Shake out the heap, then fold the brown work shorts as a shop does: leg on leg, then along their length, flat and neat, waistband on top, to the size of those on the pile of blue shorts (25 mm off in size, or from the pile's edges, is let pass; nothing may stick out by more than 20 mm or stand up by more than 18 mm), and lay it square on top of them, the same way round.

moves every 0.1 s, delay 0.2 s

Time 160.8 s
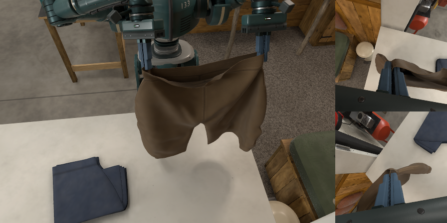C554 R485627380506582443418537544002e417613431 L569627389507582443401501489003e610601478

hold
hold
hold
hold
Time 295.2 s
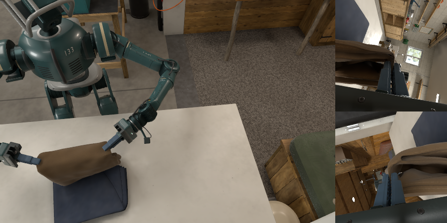C554 R384714346595526484475597505004e272703398 L442714360428519433486402487004e502716467

R503508486499499499500 L503508489
R504508487499499499500 L504508488500499500500
R504508488500499500500 L504508489500499500500
R502505492 L502505493
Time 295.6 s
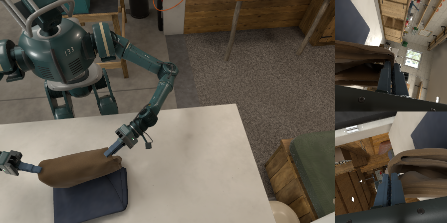C554 R386717340596525486475597504004e275706396 L443717355429519432486402487004e501717464

hold
hold
hold
hold
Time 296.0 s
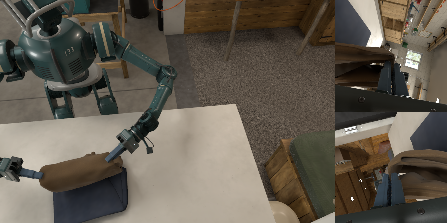C554 R387720337596526487475597504004e278708394 L444720352430519432487402487004e499719462

hold
R500499500
R499498500
hold
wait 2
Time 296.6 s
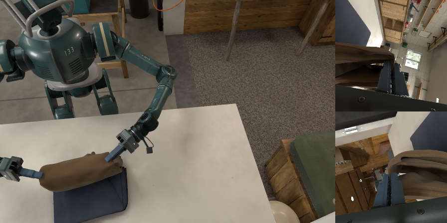C554 R387720337596526487474597504004e278707394 L444720352430519432487402487004e499719462

hold
R502503495 L502502496
R503506490 L503505491
R503507488 L503507489
R503507489500499500500 L503507490500499500500
R503507489 L503507490
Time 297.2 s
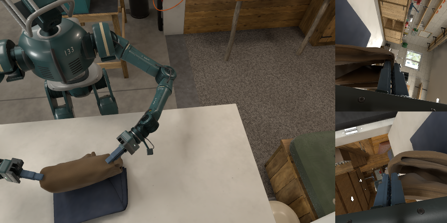C554 R387721334596526487475597504004e280708393 L444721350429519432487402487004e498720461

R504508489 L504509489
R503509489 L503509489
R503509489 L503510489
R503509489 L503510489
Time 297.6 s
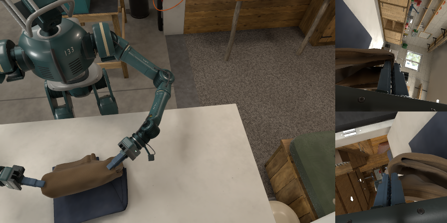C554 R389725329596526488474597504004e286711390 L446725345430519431487402486004e495722456

R503510489499500500500 L503510490
R503511489 L503511490
R503512489 L503512489
R503512489 L503512489
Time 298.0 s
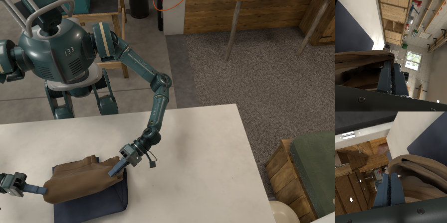C554 R390729325596526488474597503004e290713389 L447729341430519431487402487004e493724453

R503513489 L503513490
R503513489 L503514490
R503514489 L503515489
R503514489 L503514489
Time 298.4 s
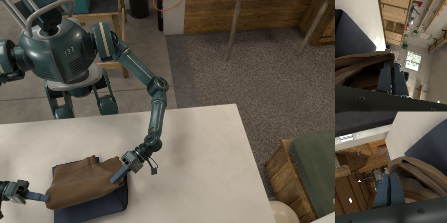C554 R391735320596526488474597503004e295716387 L448734336430519431487402487004e489726449

R503515490 L503514490
R503515490 L503514490
R503514490 L503514491500500499500
R502514491 L503514491
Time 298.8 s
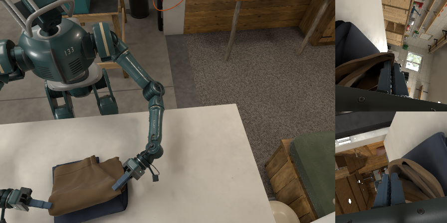C554 R393741315596526488474596503004e302718386 L450741331430519431487402486004e484728444

R502514491499501499500 L503514492
R501509494 L502509495
hold
R500499500
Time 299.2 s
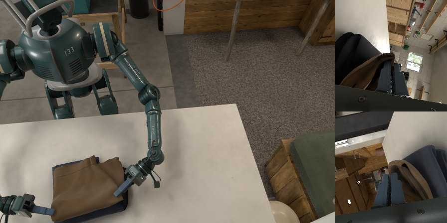C554 R394748311596526488475597503004e311720385 L451748327430519431486402486004e478728438

L500500500
hold
hold
R498493504500500500500 L498493504
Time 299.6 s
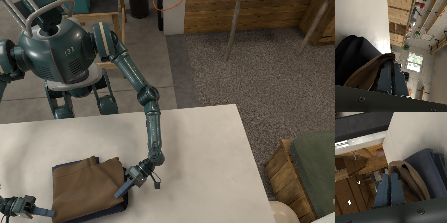C554 R394749311596526487475597503004e311720385 L451748327430519431486402486004e478728438

R496486509 L496486509
R495482512 L496484512
R495482512501500500500 L496483512
R495482513 L496482512
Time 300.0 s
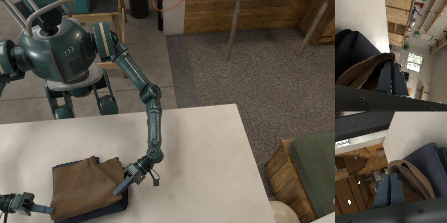C554 R393745313596526487474597503004e307720386 L450744329430519431486402486004e481728441

R495481514 L495482513
R495480515e479488503 L495481515
R495481515 L495481515
R494482516 L495482516
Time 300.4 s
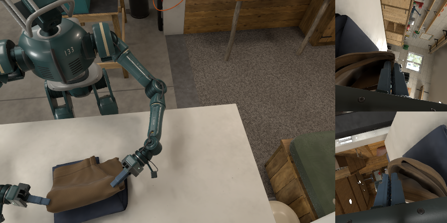C554 R391736319596526487474597504004e297717387 L448736335430519431486402486004e487727447

R494482517 L495482516
R495483516 L495483516
R495484516 L495484516
R494486516 L496486516
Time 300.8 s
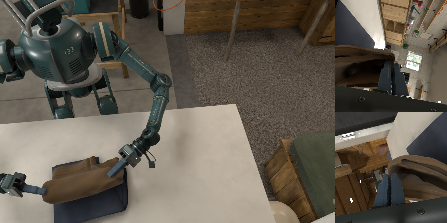C554 R389728326596526487474597504004e288712390 L446728342430519431486402486004e493724453

R494487516 L495487517
R495488517 L495488517
R495489516 L496489515
R497493510 L498493509
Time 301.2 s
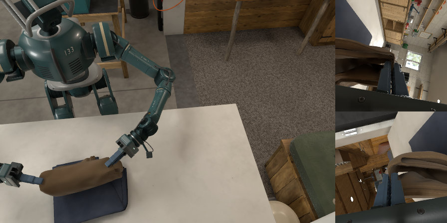C554 R387722333596526487474597503004e281708392 L443722349430519431486402486004e497720459

hold
L500500500
hold
R500499500500500500500
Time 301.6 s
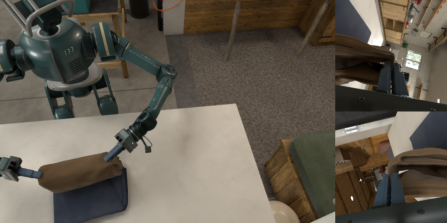C554 R386720337596526487474597504004e277707394 L443720353430519431486402487004e500718462

hold
R500500500
hold
hold
hold
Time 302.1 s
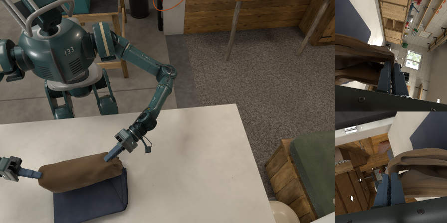C554 R386720337596526487474597504004e278706394 L442720353430519431486402487004e500718463

R497496508500501500500 L499495506500501501500
R494492515500502500500 L497490511500502501500
R493490518500502500500 L496488514500503500500
R494492518500502500500 L496490513500503500500
R495493517500502500500 L497491512500503500500
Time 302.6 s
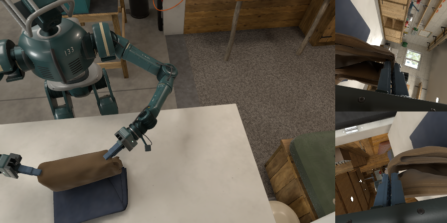C554 R385718340595526485474597504004e275705396 L442718355429519432487402487004e500717464

R495494517500502500500 L497492512500503500500
R495495517500502500500 L496492511499503500500
R495495516500502500500 L497493511500502500500
R495496516500503500500 L497494511500502500500
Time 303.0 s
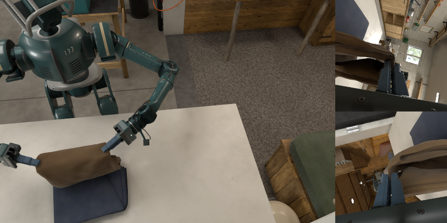C554 R382715348595526482474596505004e269701400 L440714361426519436486402487004e502715467

R495497516500503500500 L497494511500503500500
R495497515500503499500 L498495510500503500500
R496498514500502499500 L498496508500503500500
R498499509 L499498505
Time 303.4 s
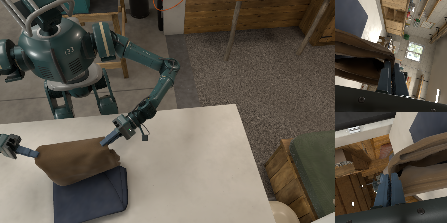C554 R380713355594526478474596506004e264697405 L439711365423519438485402488004e503714469

L500499502
hold
hold
hold
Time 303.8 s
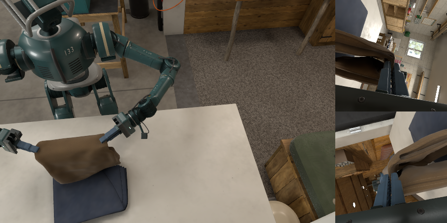C554 R380712359594526476475597506004e262696407 L438710368422519441485402489004e504714470

hold
hold
hold
hold
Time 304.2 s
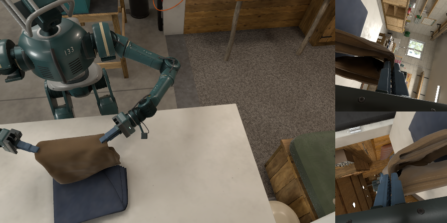C554 R380712359594526477475597506004e262696407 L438710368422519441485402489004e504714470

hold
hold
hold
hold
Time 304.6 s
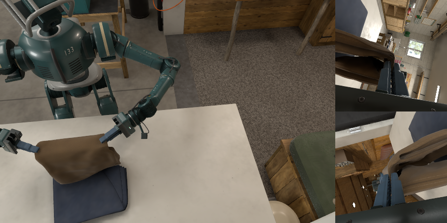C554 R380712359594526477475597506004e262696407 L438710368422519440485402489004e504714470

hold
hold
R499499500500501500500 L501499500
R500495499 L502494496500501500500
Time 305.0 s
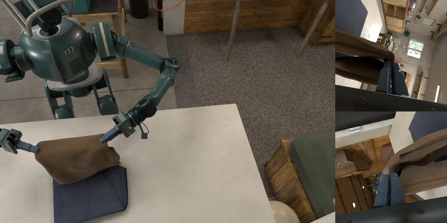C554 R380712359594526477475597506004e262696407 L438710368422519441485402489004e504714470

R501491498500502500500 L502488491
R501492497500503500500 L502490491500501500500
R501495497500503500500 L502495495500501500500
R501501497500501500500 L501502498
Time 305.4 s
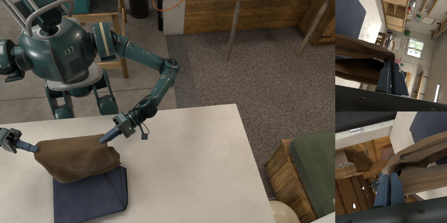C554 R380710358593526475475597507004e262694407 L438707366421519441485402489004e503713468

R500505497500499500500 L501508500500499500500
R500508496500498500500 L501513500500498500500
R501509495500498500500 L501513500500498499500
R501508493500498500500 L501511498500498500500
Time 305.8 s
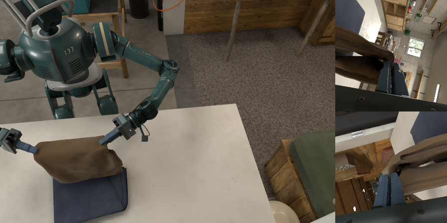C554 R380711356593526474475596507004e263694405 L439709364421519441485402489004e503714467

R502506490500497500500 L501508496500497500500
R503504488500497499500 L502506494500497500500
R503504486500497499500 L503505493500497500500
R504504486500497500500 L503506492500497500500
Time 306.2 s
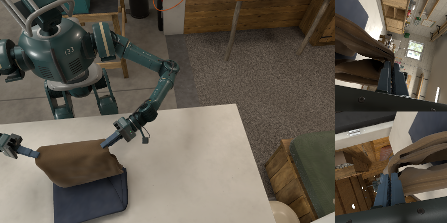C554 R381714353594527477474596506004e265698404 L439713363423519439485402488004e502716467

R504504485500497500500 L503506491500497500500
R503504486 L503505491500497500500
R503505488500499500500 L503505492
R503504488500498500500 L503506493500498499500
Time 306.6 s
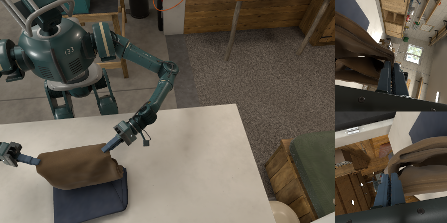C554 R383716347595526482474596505004e269702400 L440715359426519436486402488004e501717466

R503505487500498500500 L503507493500498500500
R503506488 L502507492500498500500
R503507489500499499500 L502507492500498500500
R503506489500498499500 L503506492500498500500
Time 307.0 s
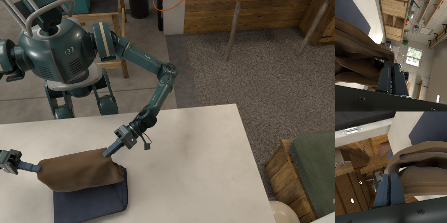C554 R384718341595527484474596505004e273705397 L441718356428519433486402487004e500718464

R502506490500498500500 L503507493500498500500
R501504494 L502505495
hold
hold
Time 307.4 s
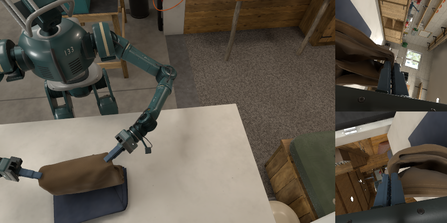C554 R385722336596526487474596504004e278708395 L443721352430519431487402487004e499719462

L500499501
hold
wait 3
R499496505 L500496504500501500500
R497492510499501500500 L498492508
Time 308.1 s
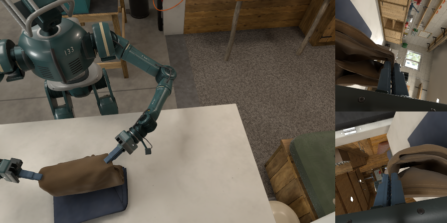C554 R385722336596526487474596504004e278708394 L442722352430519431487402487004e499720462

R496491513499502500500 L497490510500502500500
R496492513 L498491510
R496492514500501499500 L498491510500502500500
R496493514500501499500 L497492511
